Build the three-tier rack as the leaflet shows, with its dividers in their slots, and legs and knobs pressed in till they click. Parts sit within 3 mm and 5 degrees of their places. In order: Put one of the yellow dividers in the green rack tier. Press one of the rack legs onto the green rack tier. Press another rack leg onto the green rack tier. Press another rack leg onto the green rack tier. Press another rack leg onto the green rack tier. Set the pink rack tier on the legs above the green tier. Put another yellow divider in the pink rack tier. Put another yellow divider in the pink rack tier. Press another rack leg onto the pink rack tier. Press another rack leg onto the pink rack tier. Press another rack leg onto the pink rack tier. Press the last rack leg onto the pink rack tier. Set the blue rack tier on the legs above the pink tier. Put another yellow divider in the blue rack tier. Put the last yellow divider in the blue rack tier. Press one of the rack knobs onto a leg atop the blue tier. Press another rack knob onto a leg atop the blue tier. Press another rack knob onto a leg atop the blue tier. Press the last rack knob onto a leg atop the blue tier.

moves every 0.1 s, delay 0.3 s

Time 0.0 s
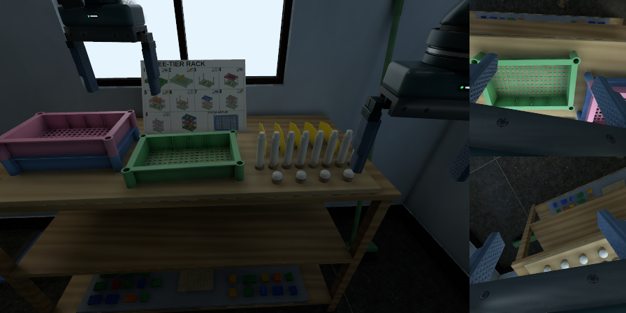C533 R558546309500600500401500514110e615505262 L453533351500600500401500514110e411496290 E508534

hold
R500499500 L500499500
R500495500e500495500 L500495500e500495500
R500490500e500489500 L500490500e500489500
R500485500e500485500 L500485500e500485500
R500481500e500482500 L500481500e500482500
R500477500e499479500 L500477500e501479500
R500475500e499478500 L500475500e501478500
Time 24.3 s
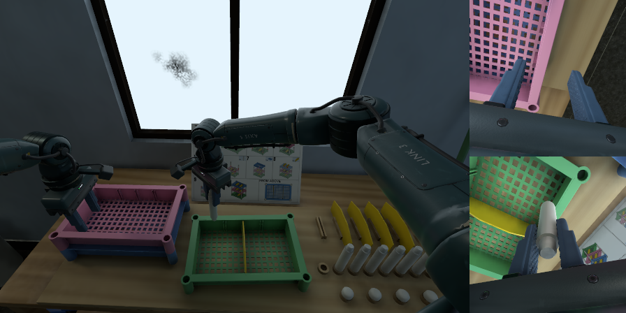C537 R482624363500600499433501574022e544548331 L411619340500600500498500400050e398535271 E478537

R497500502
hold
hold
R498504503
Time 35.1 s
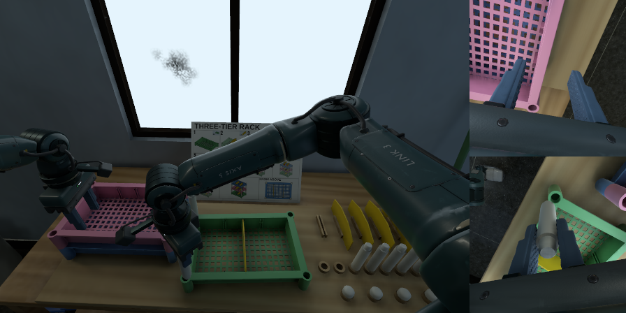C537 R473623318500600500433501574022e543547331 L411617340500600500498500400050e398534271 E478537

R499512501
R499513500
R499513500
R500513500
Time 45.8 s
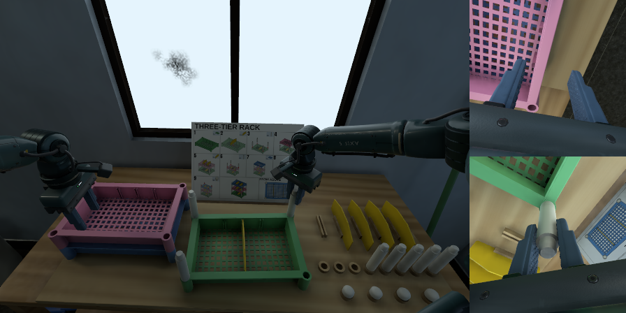C537 R549632370500600500433501575027e594547320 L411617340500600500498500400050e398534271 E478537

R500496500
R500492500
R500487500
R500483500
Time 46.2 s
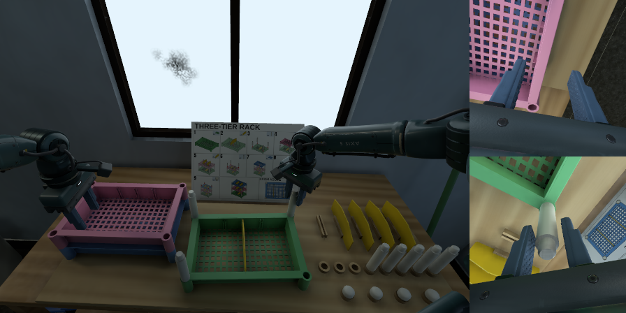C537 R548632370500600500433500574032e595546320 L411617340500600500498500400050e398534271 E478537

R500479500
R502477499499499500508
R506479496e507489494
R512484491500500500500
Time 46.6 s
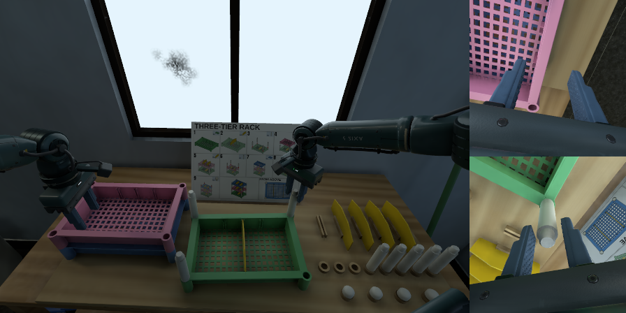C537 R548626370500600500433500574032e596544319 L411617340500600500498500400050e398534271 E478537

R524491482
R535498475
R540504470 L501500500
R543507468500500499500
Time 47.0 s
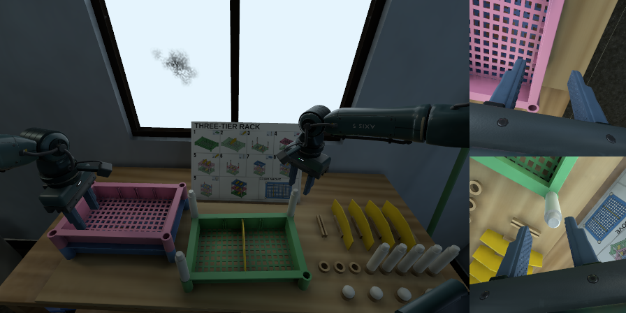C537 R552617367500600500433500574040e603540313 L411616340501600500498500400050e398534271 E478537

R543510468
R543512468
R543513468500500500500
R542513469
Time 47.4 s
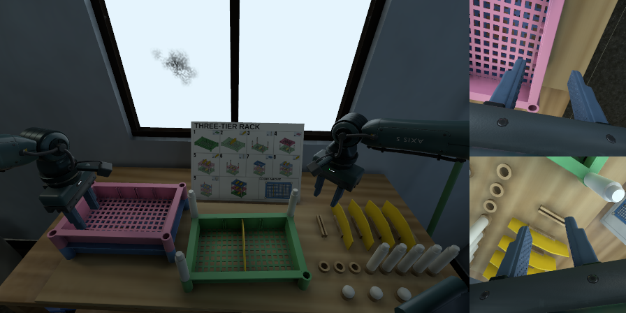C537 R570619353500600500433500574040e618543297 L411616340501600500498500400050e398534271 E478537

R541512470
R538512472
R528512479
R517512487
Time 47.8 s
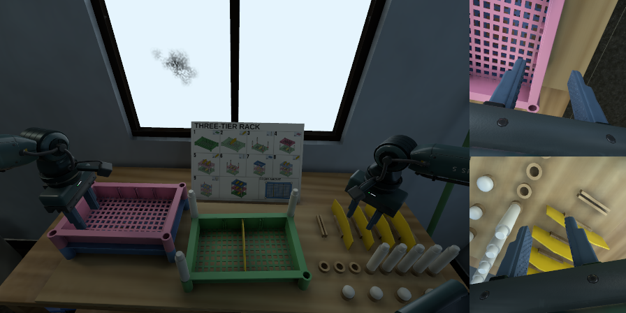C537 R589625339500600500433500574040e627546277 L411616340501600500498500400050e398534271 E478537

R508508494
hold
hold
hold
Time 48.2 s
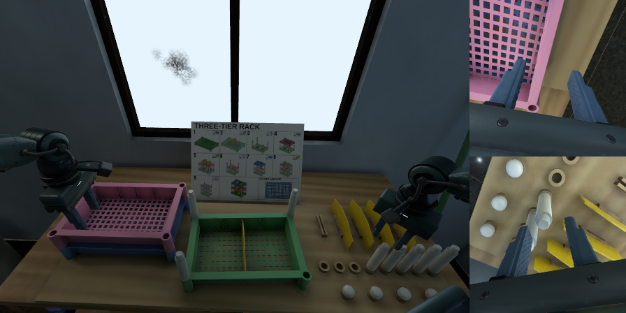C537 R599630331500600500433500574040e629546269 L411616340500600500498500400050e398534271 E478537

R499508500e499503502
R499517500
R500521500
R500522499
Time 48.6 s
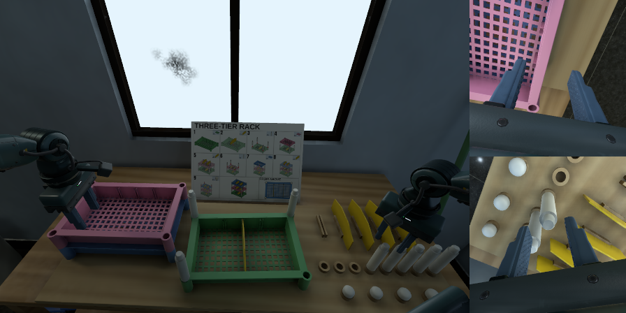C537 R599631331500600500433500574040e629546270 L411616340500600500498500400050e398534271 E478537

R500519500
R499515500
R500508499
hold
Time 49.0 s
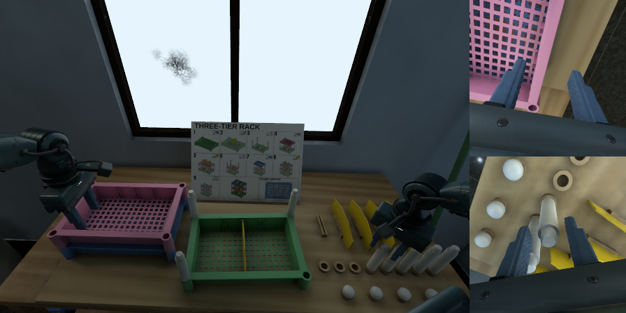C537 R599640331500600500433501574040e628546274 L411616340500600500498500400050e398534271 E478537

R500500500
R500500500500500500460
hold
hold
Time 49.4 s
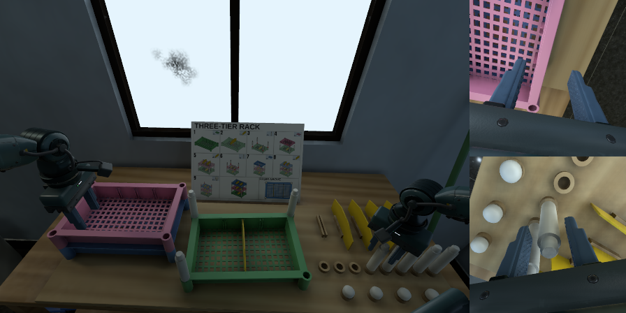C537 R599642331500600500433500574040e628546276 L411616340500600500498500400050e398534271 E478537

hold
hold
hold
hold
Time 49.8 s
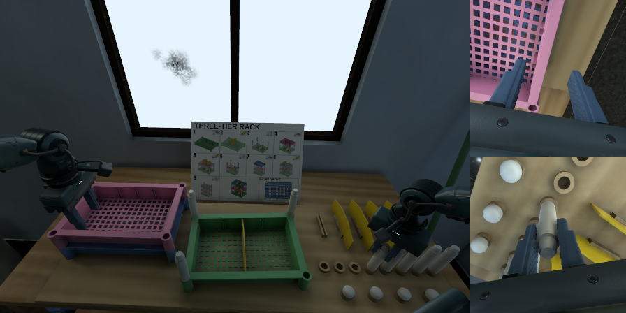C537 R599643330500600500433500574022e628546276 L411616340500600500498500400050e398534271 E478537

R500496500
R500490500
R500484500
R499478500
R496474499
R490473498
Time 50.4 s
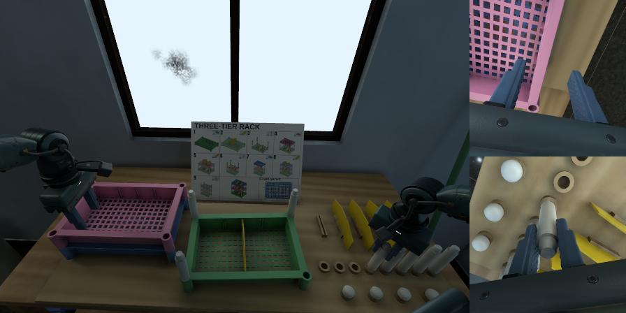C537 R600638330500600500433500574022e629546273 L411616340500600500498500400050e398534271 E478537

R476479495
R463486491
R455491489
R451493487
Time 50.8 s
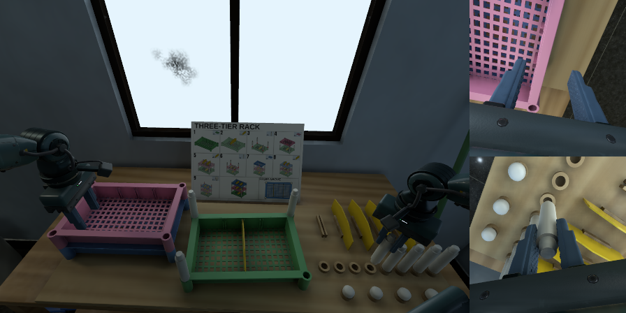C537 R596628330500600500433500574022e629545270 L411616340500600500498500400050e398534271 E478537

R449494487
R449495487
R452495488
R456495488
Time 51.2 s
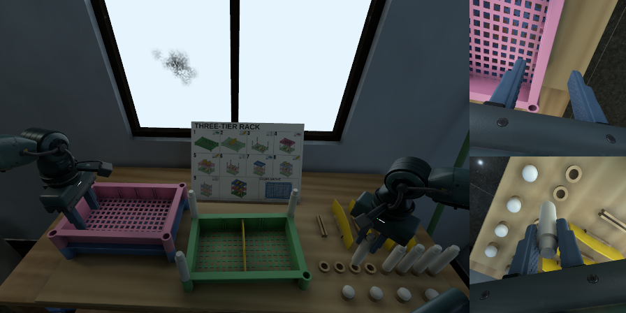C537 R576625325501600500433500574022e627545279 L411616340500600500498500400050e398534271 E478537

R466496491
R478498494e489498521
R489499497e494497510
Re499498503
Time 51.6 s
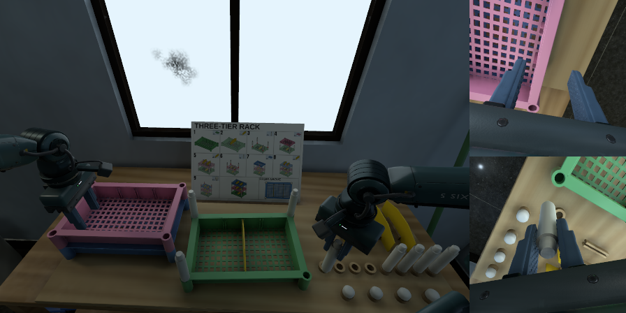C537 R554622320501600500433500574022e620545293 L411616340500600500498500400050e398534271 E478537

hold
hold
R498503502
R495507504
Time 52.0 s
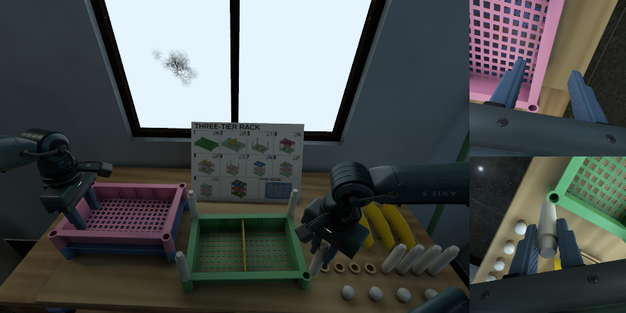C537 R551622319500600500433500574022e619545296 L411617340500600500498500400050e398535271 E478537

R494510504
R495511504
R498511502
R499510501
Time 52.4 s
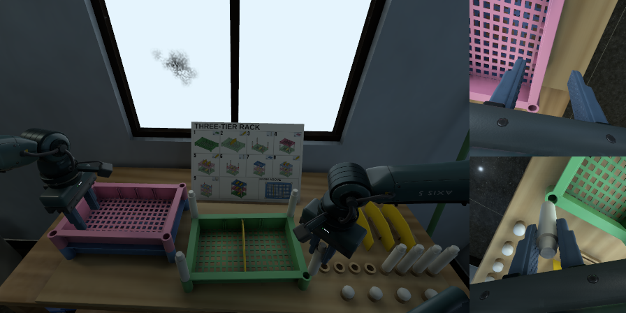C537 R550624320500600500433500574022e617545299 L411617340500600500498500400050e398534271 E478537

R500511500
R500512500
R499512500
R500512500
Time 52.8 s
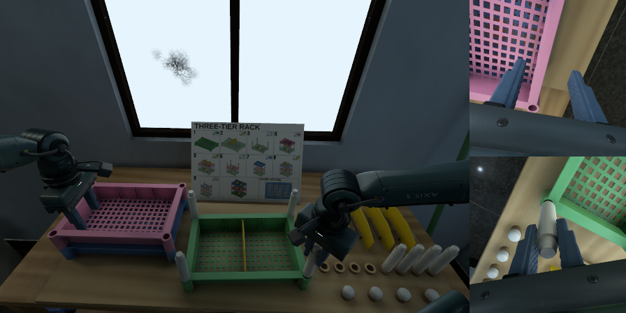C537 R549629321500600500433500574022e615546301 L411617340500600500498500400050e398534271 E478537

R500512500
R500515500
hold
hold
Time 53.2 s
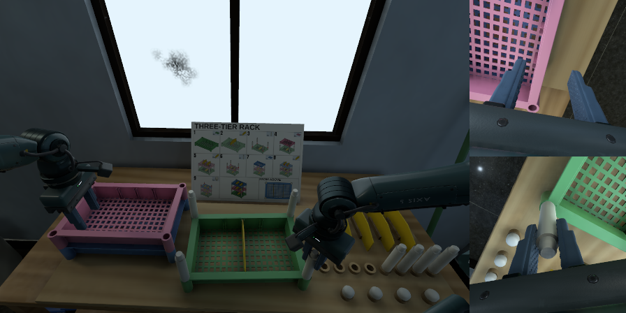C536 R549633321501600500433500574022e614547303 L411617341500600500498500400050e398535272 E478537

hold
hold
hold
hold
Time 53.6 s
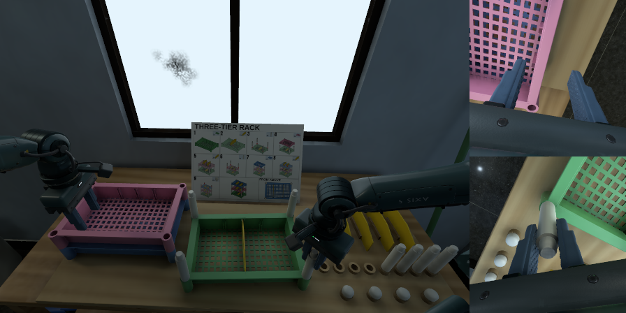C536 R549633322501600500433500574022e614547303 L411617341500600500498500400050e398535272 E478537

R500508500
R500502500499500500510
R499501500
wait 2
R500498500
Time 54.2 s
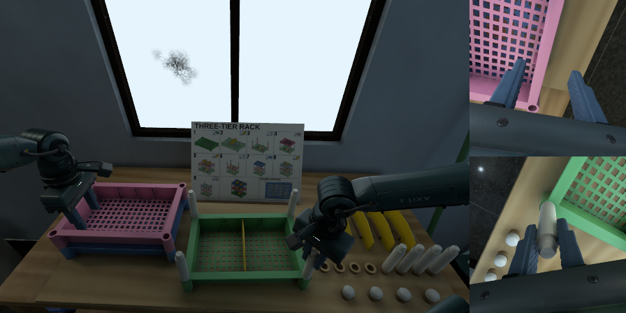C537 R549633321501600499433501574031e614547302 L411617340500600500498500400050e398534271 E478537

R500496500
R500492500
R501487500
R501483500
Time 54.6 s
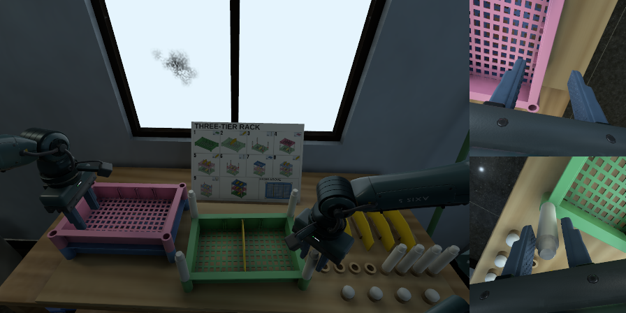C537 R548632321501600499433501574032e614547302 L411617340500600500498500400050e398534271 E478537

R500479500
R500477501500499500518
R504480504500497500500
R509484508500494500500
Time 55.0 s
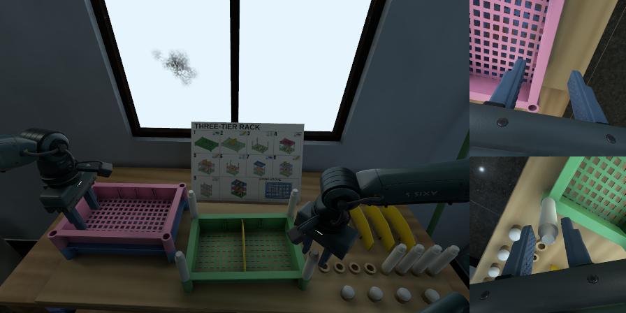C537 R549624321501600499433501574032e616545300 L411617340500600500498500400050e398534271 E478537

R516492516500489500500
R520499522500485500500
R524504525500483500500
R525507527501482500500
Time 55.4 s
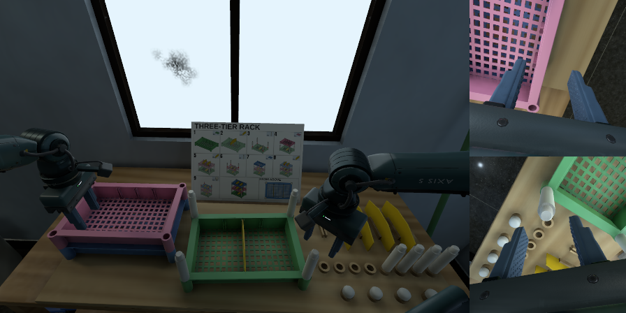C537 R553617325500600499426501567050e619544296 L411617340500600500498500400050e398534271 E478537

R526509527501481500500
R525509526500481500500
R526509526500481500500
R525509526501481500500
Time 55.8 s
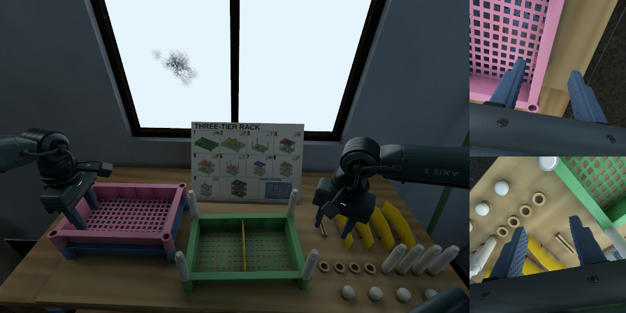C537 R563620336500600500411500545050e621544293 L411617340500600500498500400050e398534271 E478537

R524509525501482500500
R522508524500483500500
R517506518500487500500
R512504513501491500500
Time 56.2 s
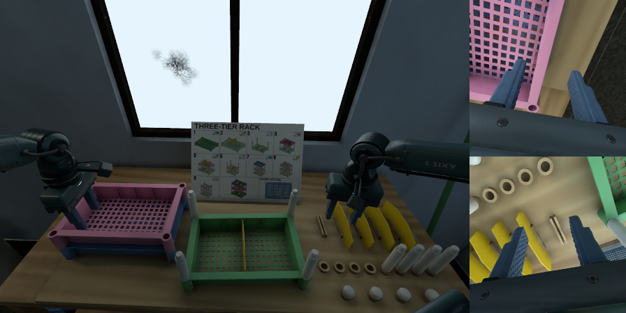C537 R575624347500600500402500518050e620545293 L411617340500600500498500400050e398534271 E478537

R506502507501495500500
hold
hold
R500500499
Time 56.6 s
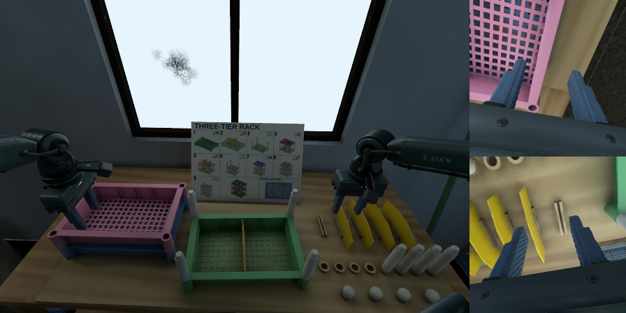C537 R580626353500600500400500503050e619545295 L411617340500600500498500400050e398534271 E478537

L500502500500500500486
L501509501
L502518501
L503528501500501500500
L502534502
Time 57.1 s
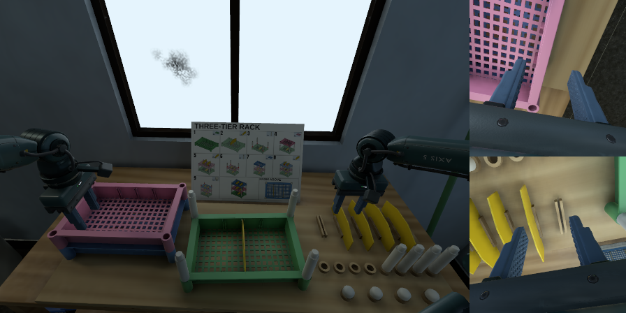C537 R580626353500600500400500503050e619545295 L411617341500600500498500400044e398536272 E478537

L502533502
L501528501500500501500
L501525500
L500523500
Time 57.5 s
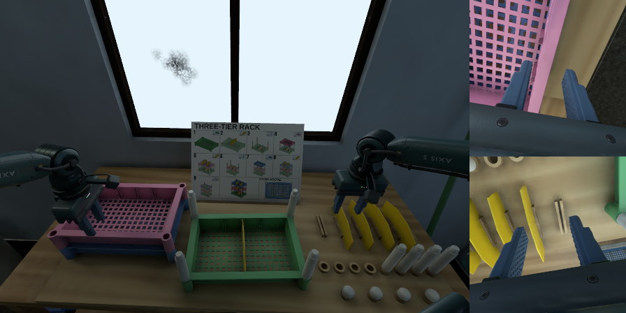C537 R580626353500600500400500503050e619545295 L412630341501600500497500400036e401544274 E478537

L500521500
L500518500
L500510500
L500503500
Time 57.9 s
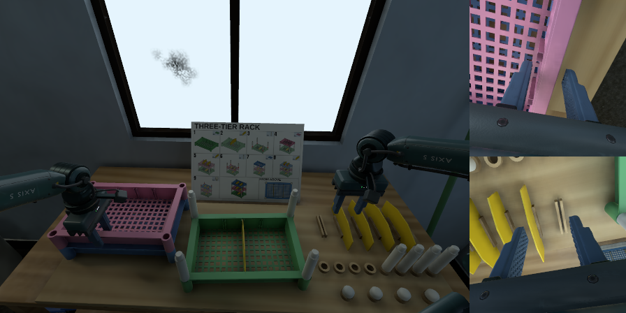C537 R580626353500600500400500503050e619545295 L413641341500600500497500400036e404551276 E478537

hold
L500500500500501500464
hold
hold
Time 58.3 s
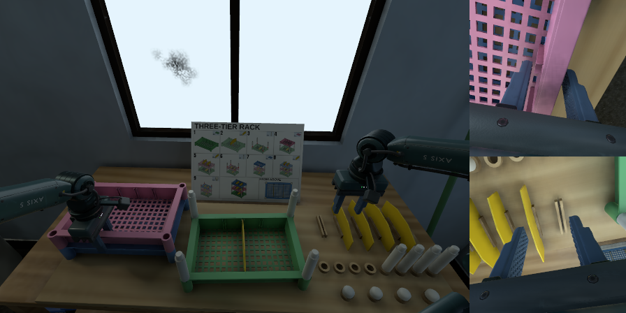C537 R581626353500600500400500503050e619545295 L413645341500600500497500400036e404553276 E478537

hold
hold
hold
L500499500
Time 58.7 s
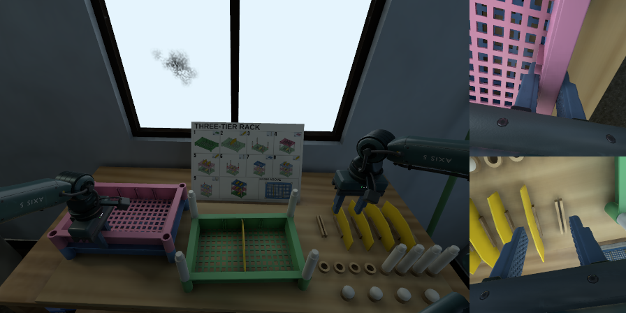C537 R581626353500600500400500503050e619545295 L413645342500600500496500400019e404553276 E478537

L500493500
L500486500
L500478501
L500474501
L500477501
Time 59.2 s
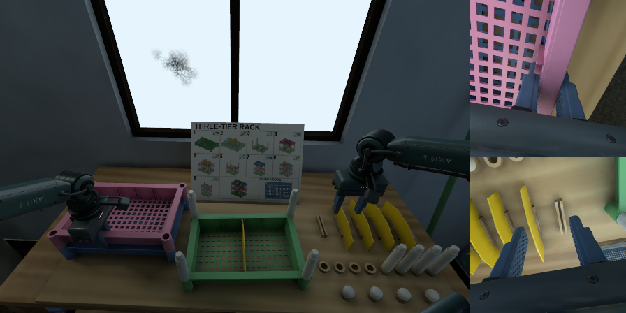C537 R581626353500600500400500503050e619545295 L413643341500600500496500400018e404551276 E478537

L501483500
L500491500
hold
hold
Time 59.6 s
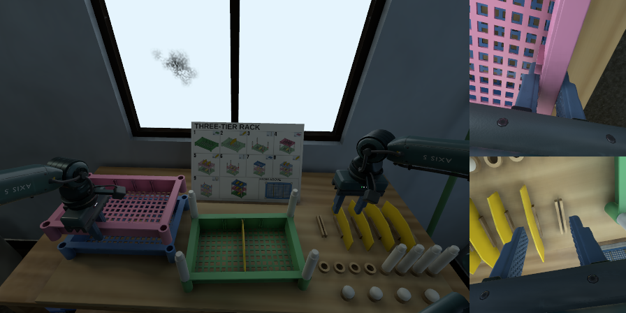C537 R580626353500600500400500503050e619545295 L413633341500600500496500400018e401545274 E478537

hold
L500489500e498491500
L501478500e497483498
L503465500501499499500e495476496
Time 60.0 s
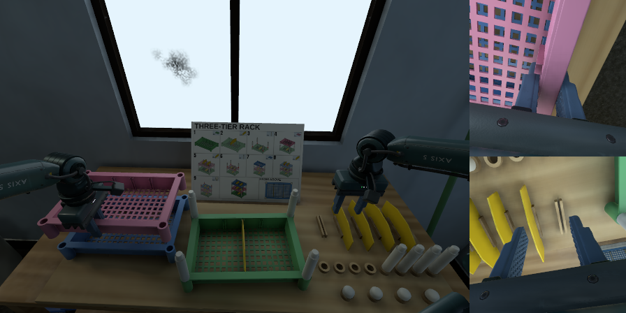C537 R580626353500600500400500503050e619545295 L413632341500600499496499400018e401545274 E478537

L507460499
L517463497
L530472494501500500500
L541486491
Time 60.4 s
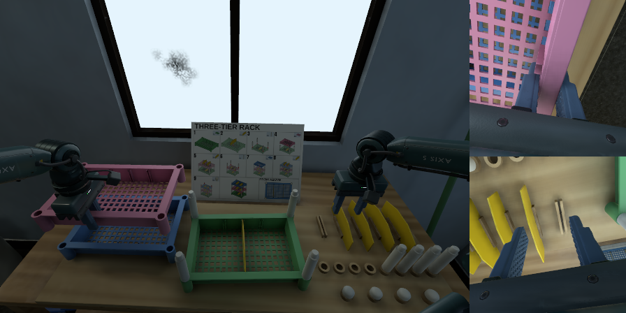C537 R581626353500600500400500503050e619545295 L414619341500600500497500400018e400535273 E478537

L549494490
L552499490500499499500
L553499489
L552499489
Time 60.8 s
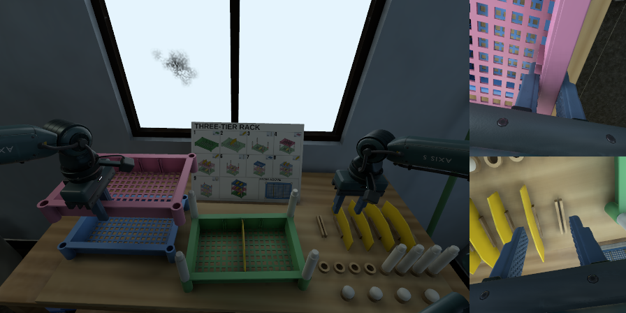C537 R581626353500600500400500503050e619545295 L431611337500600500497500400018e402528273 E478537

L553500489501500500500e525491512
L552500489501499500500
L552499489
L552499489
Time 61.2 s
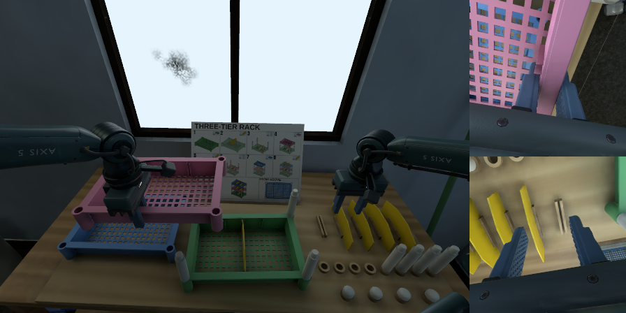C537 R581626353500600500400500503050e619545295 L454611332500600500499500400018e411525278 E478537

L552500489500500499500
L552500489500499499500
L552499489
L549499490e536500507
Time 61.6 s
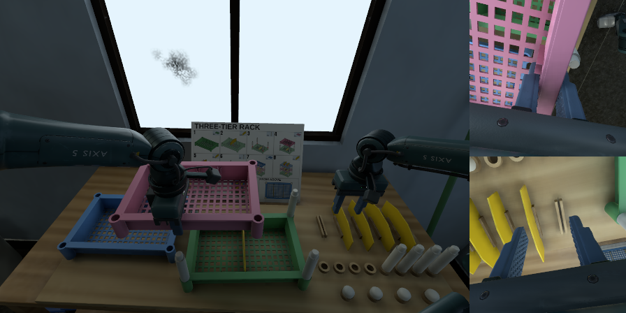C537 R580626353500600500400500503050e619545295 L477611327500600500500500400018e424524284 E478537

L546499491501499499500e535500505
Re499497502 L536499493e528501503
L523500495
L511500497
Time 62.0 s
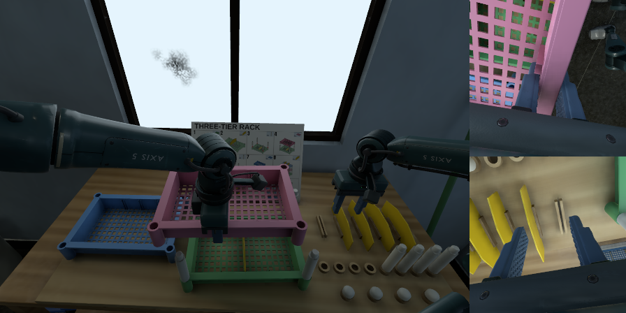C537 R580626353500600500400500503050e619545295 L499611323500600500501500400018e440525287 E478537

hold
hold
L500503499
L499506498501500501500e499506502
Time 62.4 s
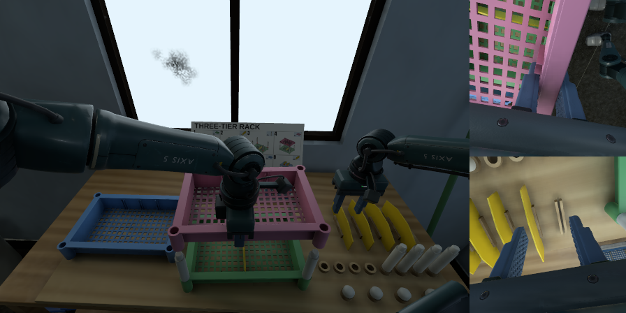C537 R580626353500600500400500503050e619544295 L505611321500600500502500400018e445525287 E478537

L498508497e497508502
L499508498e497509502
L499507499
L500506500
L500507500
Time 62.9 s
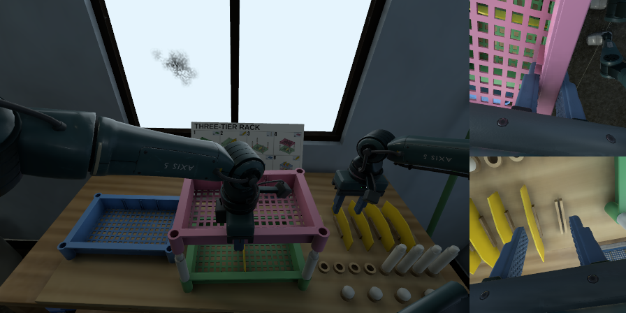C537 R580626353500600500400500503050e619544295 L504614320499600500502500400018e444528288 E478537

L500507500
L500507500
L500508500e500510502
L500508500e497513502
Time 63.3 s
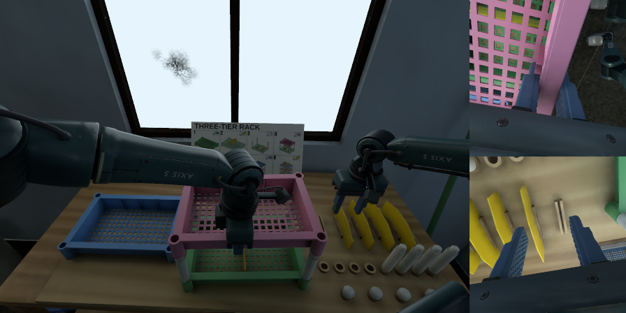C537 R580626353500600500400500503050e619544295 L504618320500600500502500400018e444530288 E478537

L500506501e496511501
L500503500
hold
hold
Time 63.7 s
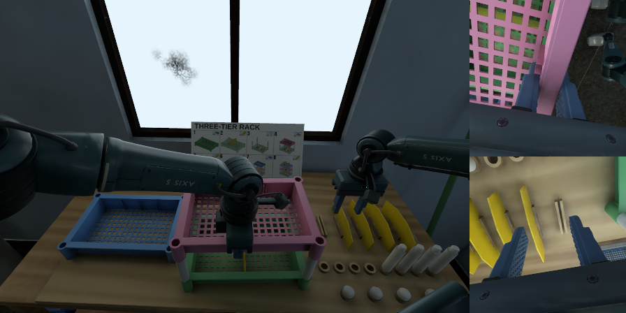C537 R580626353500600500400500503050e619544295 L504621320499600501502501400018e443535289 E478537

L500500500
hold
hold
hold
L500500500500500500512
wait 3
